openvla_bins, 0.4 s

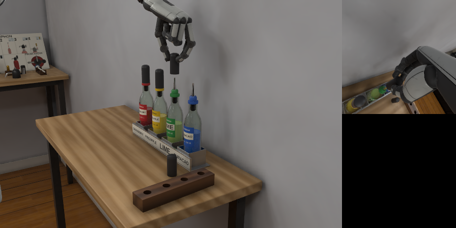R 12 -187 1153, 1 95 30, 95 9 -31, 19, tips 21 45 176, 34 85 178, 8 85 177, -14 61 79, -31 60 72. Base. Camera 507, -1 -95 -30

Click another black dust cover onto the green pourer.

129 147 134 133 128 127 7 128 128 128 128 128 128 128 128 128 128 128 128 128 128 128 128 128 128
